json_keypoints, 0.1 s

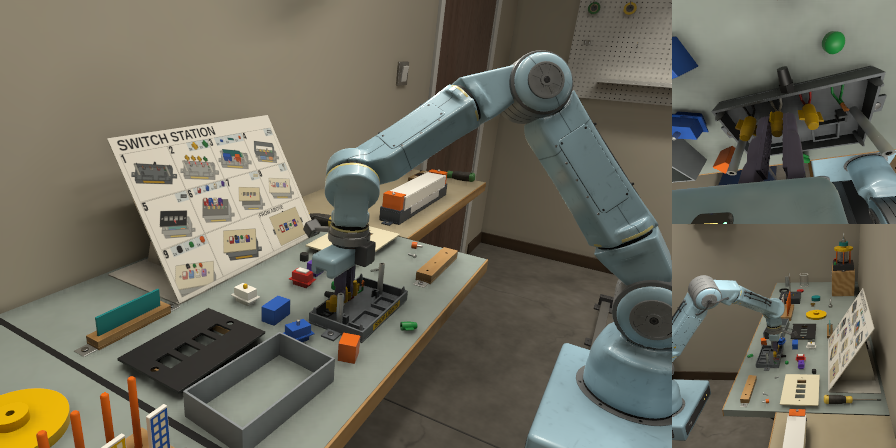R 506 239 38, 0 0 -100, -2 -100 0, 13. Camera 125 903 437, 49 -80 -34, -84 -54 5
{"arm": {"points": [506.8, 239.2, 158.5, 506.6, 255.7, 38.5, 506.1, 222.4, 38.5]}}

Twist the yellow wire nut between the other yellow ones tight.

{"arm": {"points": [503.8, 239.3, 157.5, 510.9, 252.9, 37.5, 496.1, 225.7, 37.5]}}
